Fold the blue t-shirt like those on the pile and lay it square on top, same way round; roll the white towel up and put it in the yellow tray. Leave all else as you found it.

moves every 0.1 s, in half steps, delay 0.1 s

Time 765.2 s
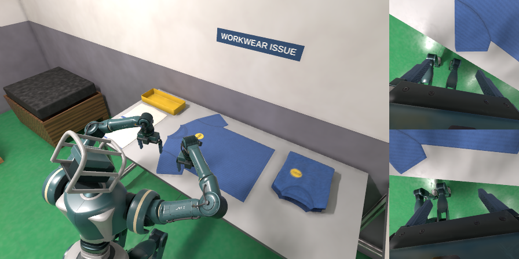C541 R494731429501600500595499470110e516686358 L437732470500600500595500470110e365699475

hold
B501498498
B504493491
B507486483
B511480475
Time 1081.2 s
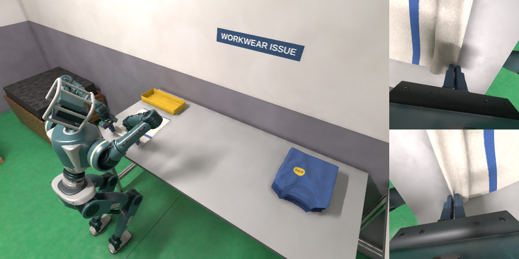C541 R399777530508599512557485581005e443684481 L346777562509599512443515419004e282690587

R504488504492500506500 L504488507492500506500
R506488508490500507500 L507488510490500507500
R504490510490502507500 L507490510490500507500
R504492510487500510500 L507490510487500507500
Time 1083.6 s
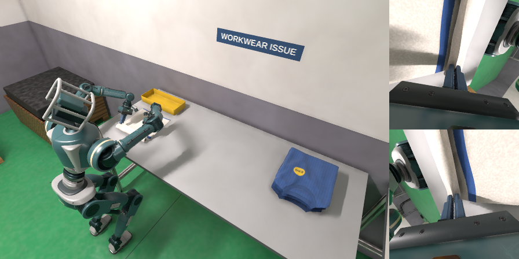C541 R410773546463577448545564563005e440709502 L358774579463577448455437437004e307707591

R512516514485500510500 L509516514483500512500
R506510508490500507500 L506510508490500507500
hold
hold
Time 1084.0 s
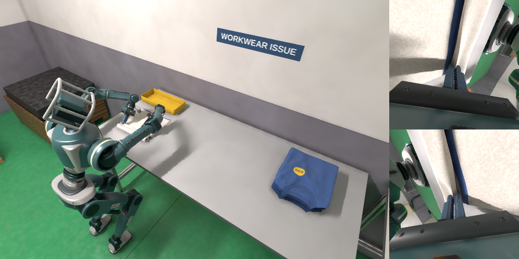C541 R411776548458569441540572557005e436717508 L360776582459570441460428443004e315714590

hold
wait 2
L499500501
L500500503
hold
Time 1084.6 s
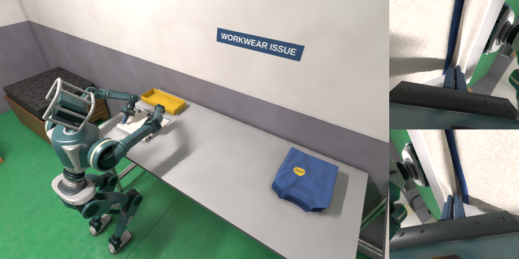C541 R411776548458570442540572557005e436716508 L360776582459570442459429443004e315714590

hold
hold
R499498499500500500514 L497498497499500501514
R497494497500500500516 L496494496499500501517
R499490499501500499500 L499490499501500499500
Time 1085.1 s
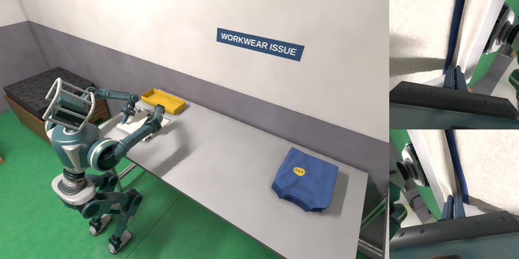C541 R411776548458570442540572557006e436716508 L360776582459570441460428443007e315714590

R500490500503500497509 L501490501503500497508
R503488503508500494500 L503488503507500496500
R504486507513500493503 L506486506511500491503e490472499
R504484507514500491500 L504484507514500491500
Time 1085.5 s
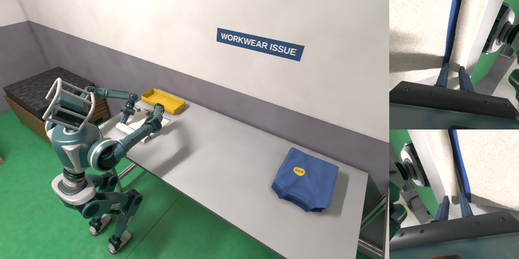C541 R411773549460573445543568560027e437712506 L360774582461573444458432440027e313710590

R504486507513500490503 L504486507514500491504
R503488503517500488500 L502488504518500487500
R500492497521500484503e515456470 L499490499522500483503
R497492494524500481500 L498490496525500482500
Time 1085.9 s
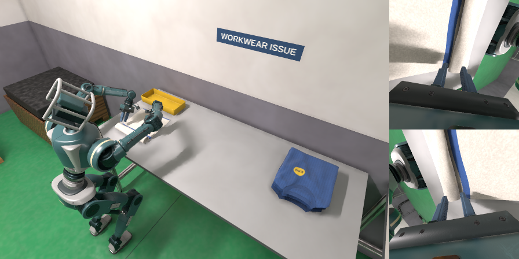C541 R412770550466581452547559566030e439708503 L361771583466581452453442434031e309706590

R497492497525500482503 L498490496524500484503
R497492497524500484500 L500490497524500484500
R498490496524500484504 L499490499525500482503
R498490496525500482500 L497490497524500481500e463468492
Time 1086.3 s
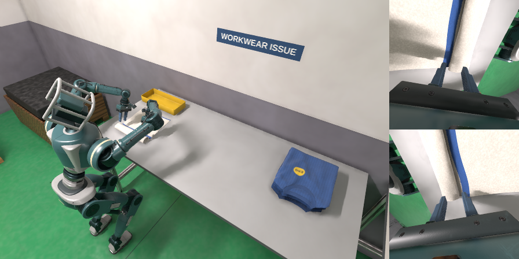C541 R412768549477592468553539575036e442699495 L360769582477592469447461425037e300699590

R498492496524500481500e504462467 L497490494522500483500
R493498487524500481500e501462467 L491496489524500484500
R485502481526500481500e502464463 L484502479525500482500
R484504476526500481500e502466463 L481504474526500481500
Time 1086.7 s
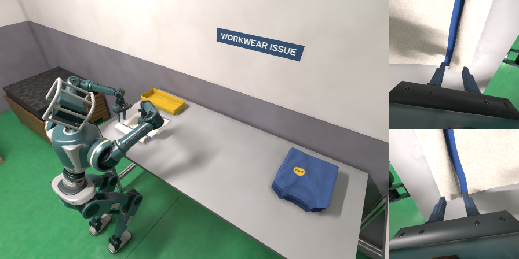C541 R410767547492599489557514581040e444689486 L359768581492599489443486419040e289691588

R484504476526502481500e498466468 L481502474526500481500
R484504476525502482500e494466472 L484504473525500482500
R482504475524500481500 L482504472525500482500
R484502476525500480500 L481502474525500482500
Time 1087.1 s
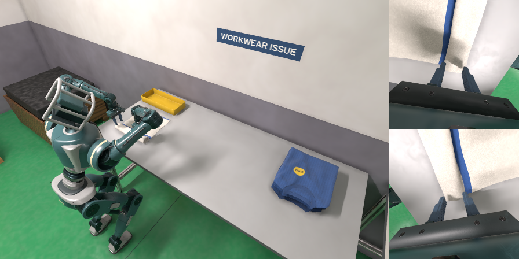C541 R407768542504600507558492581040e443683481 L355768575505600507442508419040e283687586

R485500478525500482500 L482500475524500484500e477496495
R490500485515500490500 L490500485515500490500
L497502494
hold
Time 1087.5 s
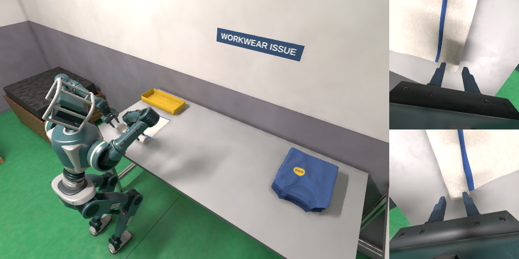C541 R404768537516596523556472578040e440677477 L352769570516596523444528422040e279686584

hold
R503516506500500500497 L502514504499500501496
R507530510 L503528506
R504530507499500501497 L503530506
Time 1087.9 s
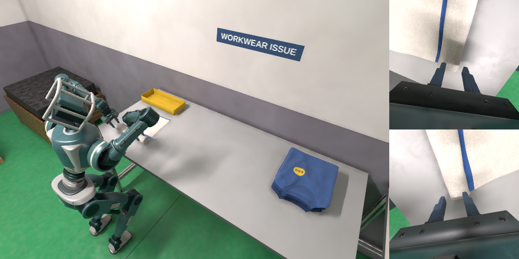C541 R404769538516596523556472578039e440678478 L352770571516596523444528422036e279686585

R501522501 L501524501
R501520499 L500520500
R500520500e506516511 L500518500e503520511
R500518500e510522510 L500520500e502526513
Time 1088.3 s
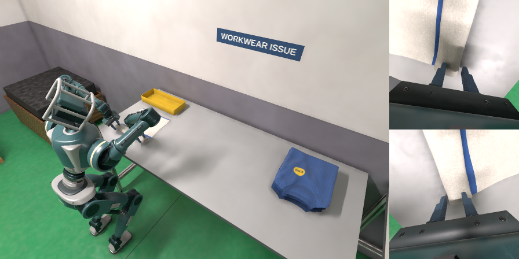C541 R405775539515596522556473578036e441682482 L352776571515596522444527422036e282691587

R500518500e510522507 L500518500e500524511
Re504512504 L500510500
L500504500
R500500500
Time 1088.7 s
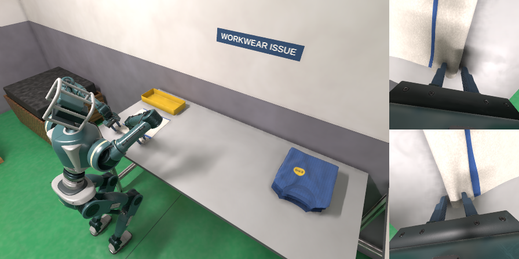C541 R404778539515596522556473578036e443685483 L352779571516596522444527421036e282694588

R500502500500500500497 L500500500500500500493
hold
R500500500500500500497
hold
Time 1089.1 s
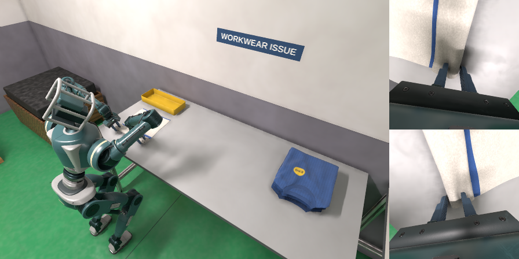C541 R404778539515596522556473578033e443685483 L352779571516596522444527421029e282694589

R500500500500500500497 L500500500500500500492
hold
R500500500500500500497
hold
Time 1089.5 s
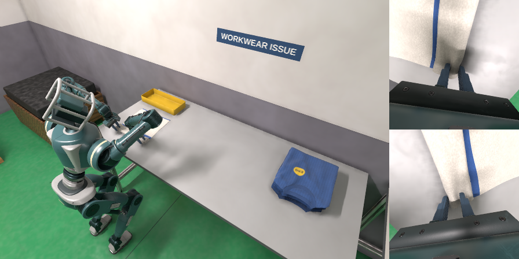C541 R404778539515596522556473578027e443685483 L352779571516596522444527422021e282694588

R500500500500500500497
hold
R500502500499500499497 L500500500500500500492
hold
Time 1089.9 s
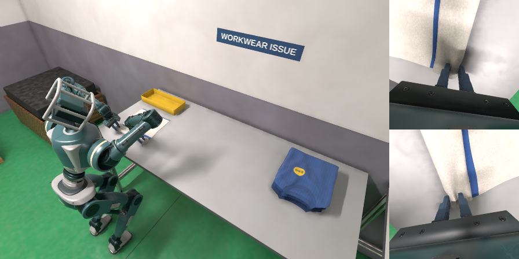C541 R404778539516596522556473578021e443685483 L352779571516596522444527422021e282694588

R500500500500500500497
hold
R500500500500500500497
hold
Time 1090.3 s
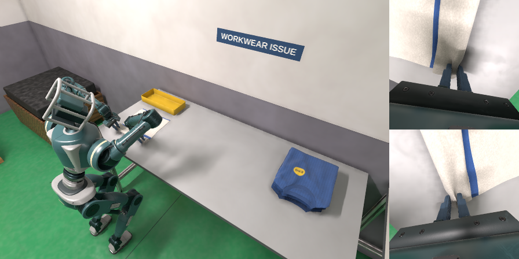C541 R404778539516596522556473578014e442685483 L352779571516596522444527422014e282694588

R500502500500500500497 L500500500500500500494
hold
R500500500499500501497
R500500500
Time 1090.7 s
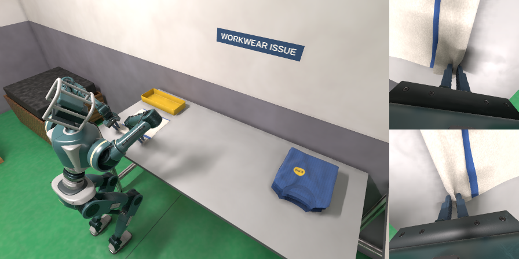C541 R404778539516596522556473578012e443685483 L352779571516596523444528422011e282694588

R500502500500500500500
hold
L500502500499500501495
hold
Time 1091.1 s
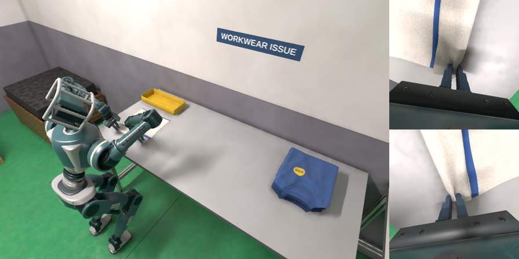C541 R404778539516596522556473578012e443685483 L352779571516596522444527422011e282694588

R500500500 L500500500500500500495
hold
hold
hold
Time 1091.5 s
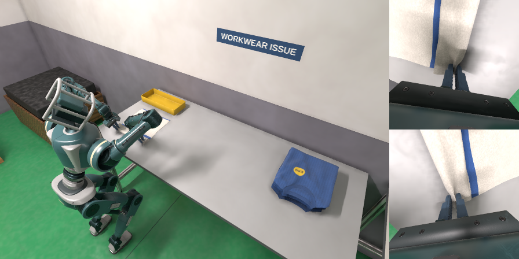C541 R404778539516596522556473578011e442685483 L352779571516596522444527421007e282694588

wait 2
R494500489496500504500 L493500490494500503500
R487500479490500507500 L485500481490500507500
R482500475490500507500 L481500476489500509500
R482498475490500507500 L481500476490500507500
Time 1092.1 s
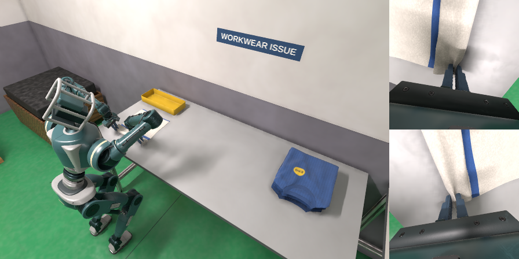C541 R403778536513598518557478579011e443685482 L350779568513598518444522420007e281694588

R485496478492500506500 L484496476492500506500
R487494482493500504500 L485494478
R487494482494500503500 L485494481494500503500
R488492483494500503500 L487492485494500503500
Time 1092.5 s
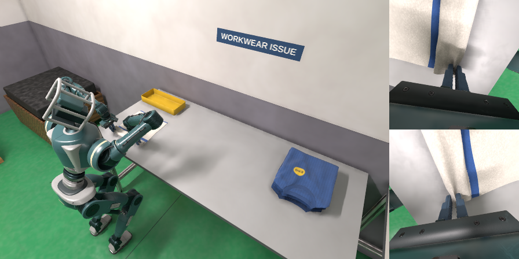C541 R399777531509599513557484580011e444685481 L347778564510599513443516419007e280693588

R496490493493500504500 L494490494494500506500
R503488503492500506500 L502488504493500507500
R506488508490500507500 L507488510490500507500
R506486511490500507500 L507488510489500506500
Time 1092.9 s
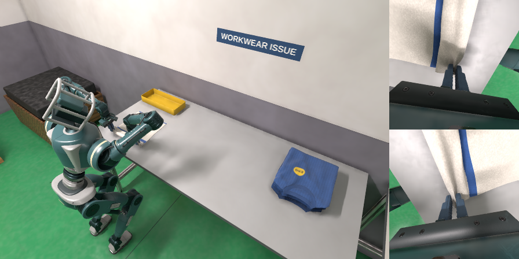C541 R399774531505600507558492581011e445686480 L346775563505600507442509419007e279693588

R506488511487500510500 L507488513486500509500
R507492513485500510500 L509490514485500510500e510500501
R507494513483500512500 L509494514483500512500
R507492513483500512500 L509494514485500513500
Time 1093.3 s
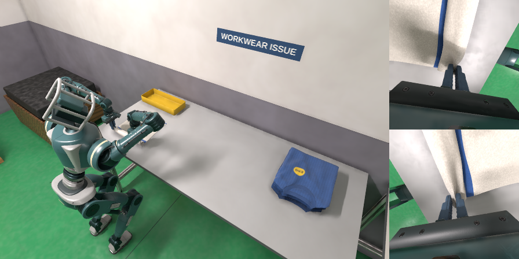C541 R400772533499600498558503581011e446688480 L348773565499600497442497418007e280693588

R509492511483500512500e500512511 L509492514485500513500
R510492513485500513500e499510513 L509492514483500512500
R510496515485500513497e500516517 L510496515483500512500
R509498517483500512500 L512498517485500510500
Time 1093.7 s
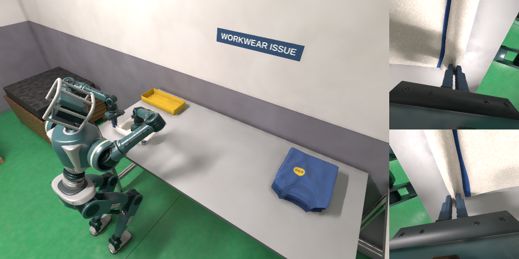C541 R403770536488598484557520580010e446692484 L350771569489598484443480420007e285695589

R510498515483500512500 L510500518485500510500
R510496515485500510500 L510498518485500513500
R512498517485500510500 L512498517485500513500
R512498517483500512500 L510498518483500512500
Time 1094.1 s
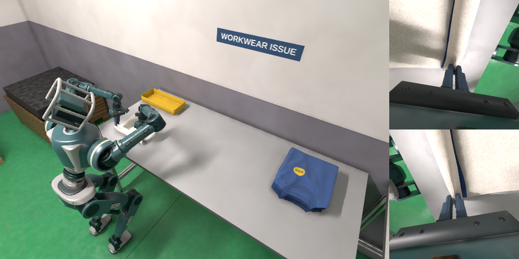C541 R405770539481595474555532577009e446695488 L353771572481595474445467423007e289698590

R512500517483500512500 L510502518483500512500
R510504515483500512500 L512504517483500512500
R510506515482500513500 L510506515483500512500
R510504515482500513500 L509506517483500512500
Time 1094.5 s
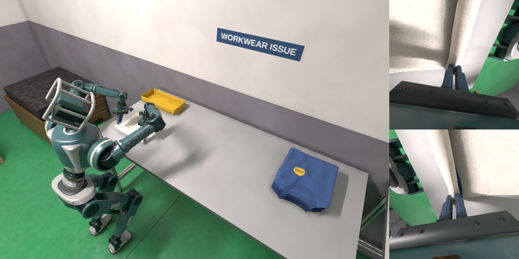C541 R407771543472587460551549571009e444703495 L355771576472587460449452429007e298703592

R510504515483500512500 L509506517485500513500e541514498
R510506515485500513500 L510506515483500515500
R510510515485500513500 L510508515482500513500
R512512517483500512500 L509514517483500512500
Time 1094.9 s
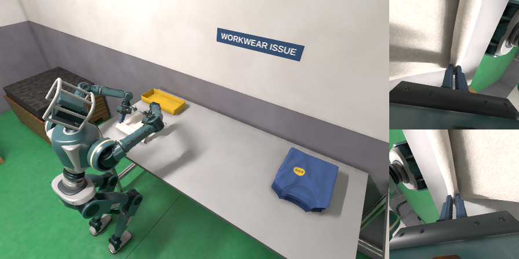C541 R409772546464580451546560565009e441708500 L357772579465580451454440435007e305706591

R512514517483500512500 L509514517483500512500
R510514515483500512500e468536536 L510514515483502512500
R506508508489498506500 L507508510490502507500
L500504503497500503500
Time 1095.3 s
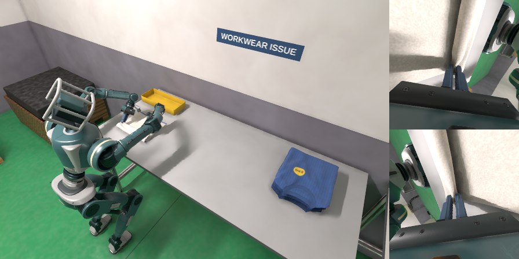C541 R412775550458570442541572557009e436716508 L360775583459570442459429443007e314714590

R501500499500500500500
L500500500
hold
hold
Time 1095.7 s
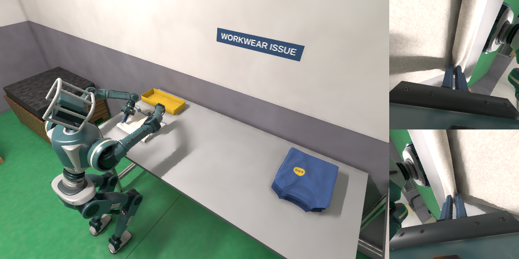C541 R412775550458570441540572557009e435717509 L360775583459570441460428443007e315715590

R499496499500500500505 L497498497500500500506
R497494497500500500512 L497494497500500500514
R497492497501500499500 L499490499
R500490500503500497503 L500490500503500497504
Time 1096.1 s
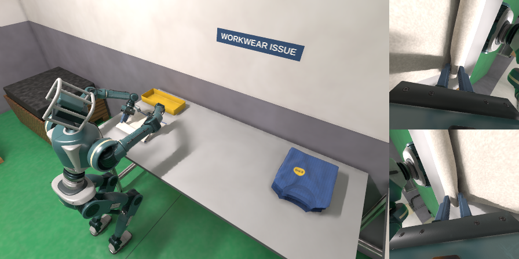C541 R411774549458570442540572557021e435716509 L359774583459570442460429443021e314714590

R503488503508500494500 L503488503508500494500
R504486507513500493503 L504486507511500491500
R504484507513500490500 L506484508513500490500
R504486507513500490504 L504486507514500491506
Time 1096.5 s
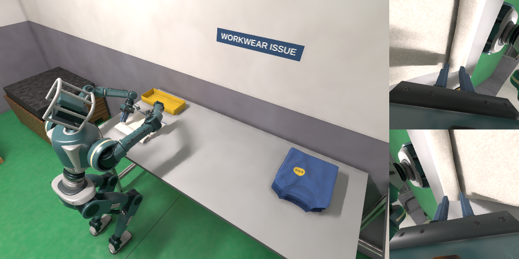C541 R412771550463576447544565562027e437711506 L360771584463576447456436438025e311710591

R501488501517500488500 L501488501517500488500e476466499
R500492497522500485504 L500490497522500485504
R498492496525500482500e518454464 L498490496525500482500
R497492497525500482503 L497490497525500482504
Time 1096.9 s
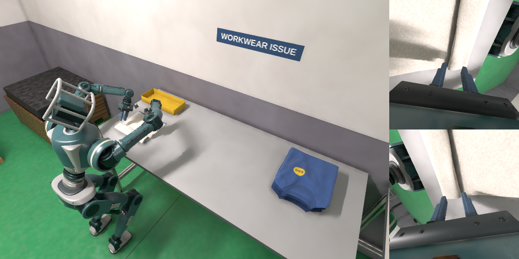C541 R412769551470586458549551570035e440706502 L360769584470586458451449430035e306704591

R497490497522500483500 L499490499524500484500
R498490496522500483504 L500490497522500483504
R498490496525500482500 L498490496524500481500
R496492496525500482500 L496490496525500482500
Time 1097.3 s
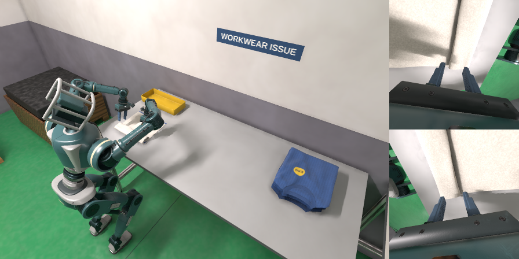C541 R412766550482595475555531578042e442698494 L360767583482595475445469422043e297698590

R493498487524500481500e503462465 L490494487525500482500e460472492
R485504478524502481500e503460462 L485502478525500482500
R480504472526502481500e502464460 L481504471525500482500
R481504471526500481500e499466463 L480504472525500482500
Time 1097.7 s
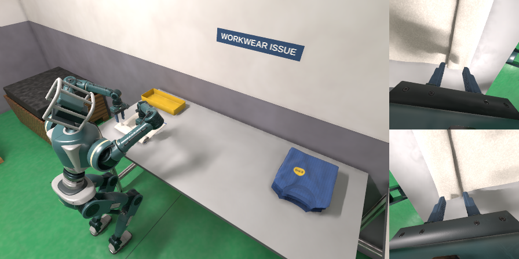C541 R409766546496600494558508581042e444690487 L357767580496600494442493419043e288693589

R482502472526500481500e495466468 L480504472525500482500
R481504474526500481500e491466475 L481504471525500482500
R481504474526500481500e485466481 L481502471525500482500
R482502475522500483500e481466488 L481500474525500482500
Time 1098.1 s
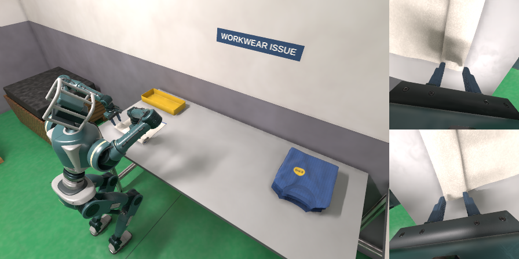C541 R405767540510598514557483580042e443682479 L353768574510599514443517420043e280689586

R488500483514500488500 L488500483514500488500
hold
L500502500
hold
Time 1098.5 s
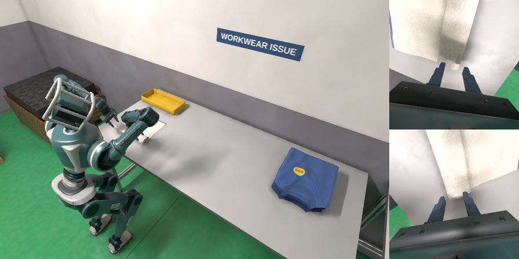C541 R403767537517596523556472578042e440677478 L351768571516596523445528421043e276687585

hold
hold
R503518503499500501503 L503518503501500501495
R504536507497500503500 L503536506
R504534507 L503536506
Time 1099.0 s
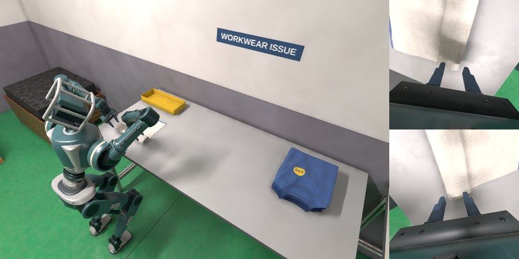C541 R403770538516596522556473578045e441680480 L351770571516596523445528422038e279689586

R501524501500500500497 L501524501
R499520499 L500518500
R499520499 L500520500
R500520500 L500520500
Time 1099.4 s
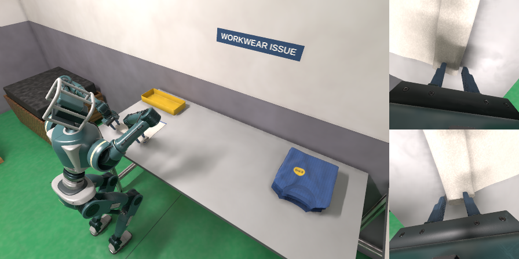C541 R403775538515596522556473579042e441682482 L351775571516596523444528422038e280691587

R500518500 L500518500
R500510500 L500510500
R500504500500500500503 Le496510504
R500502500500500500503
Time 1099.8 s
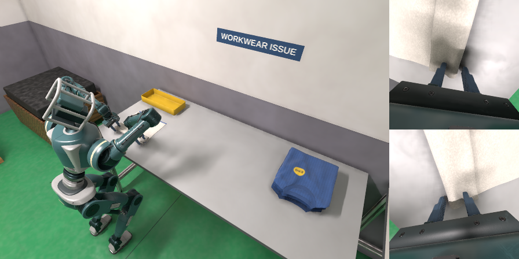C541 R403778538515596522556474579042e441683484 L351779571516596523445528422038e282693588

R500500500500500500497 L500502500500500500493
hold
R500500500500500500497
R500500500499500501497 L500500500
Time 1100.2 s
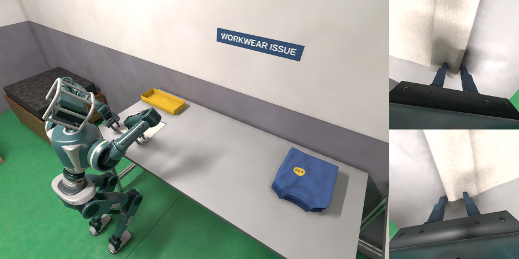C541 R403778538515596522556473579042e441683484 L351779571516596523445528422031e281694588

R500500500499500501497
R500502500500500500497
R500502500500500500497
R500500500500500500497
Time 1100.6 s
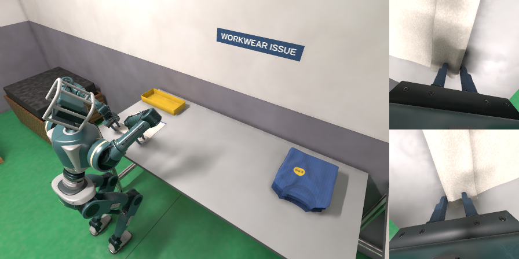C541 R403778538515597521556474579035e441683484 L351779571516596523445528422031e281694588

R500500500500500500497
hold
R501502499500500500497 L500500500500500500492
hold
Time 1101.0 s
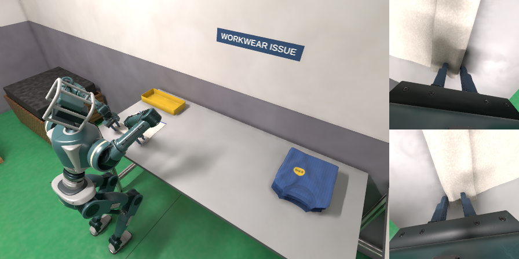C541 R403778538515596521556474579032e441683484 L351779571516596523445528422031e281694588

R500500500500500500497
hold
R500500500500500500497
hold
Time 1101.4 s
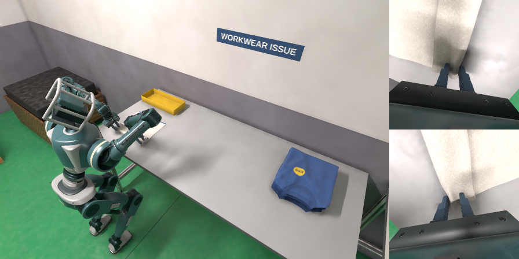C541 R403778538515596522556474579023e441683484 L351779571516596523445528422023e281694588

R500502500500500500497 L500502500500500500490
L500502500500500500490
R500502500499500501497 L499502499500500500490
hold
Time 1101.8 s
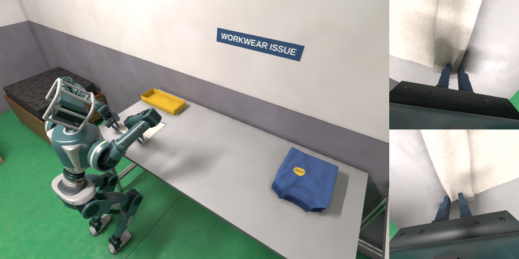C541 R403778538515596522556473579021e441683484 L351779572516596523445528422015e281694588

R500502500500500500497
hold
hold
R500500500500500500497 L500500500500500500494
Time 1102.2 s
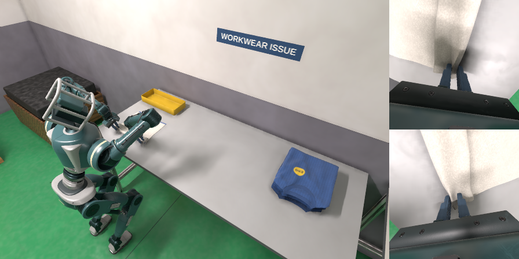C541 R403778538515596522556474579016e441684484 L351779571516596524445529422014e281694588

hold
R500502500499500499497
hold
R500502500500500500497
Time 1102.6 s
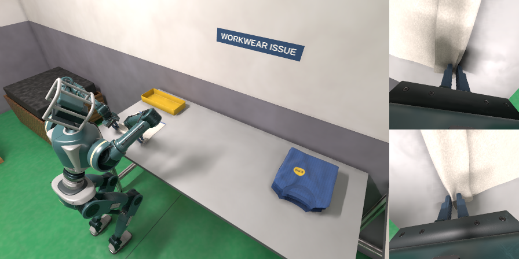C541 R403778538516596521556473579013e441683484 L351779571516596524445529422010e281694588

L500502503499500501495
hold
hold
L500504500
